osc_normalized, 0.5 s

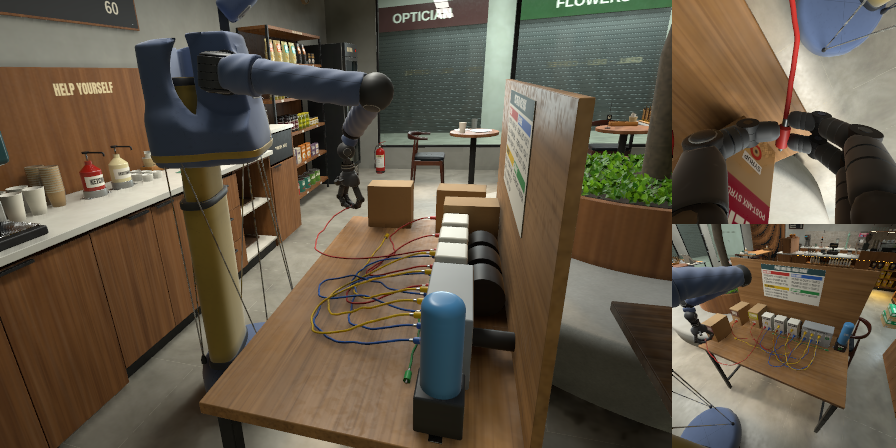R 523 31 80, 6 4 -100, -65 76 0, 7, tips 0 -16 158, 15 13 160, -15 15 160. Base. Camera 543 -1743 637, -5 94 -34, 100 4 -5

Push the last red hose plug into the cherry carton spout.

[-0.018, 0.196, 0.135, -0.016, -0.026, -0.684, 1.00, 0.000, 0.000, 0.000, 0.000, 0.000, 0.000, 0.000, 0.000, 0.000, 0.000, 0.000, 0.000]
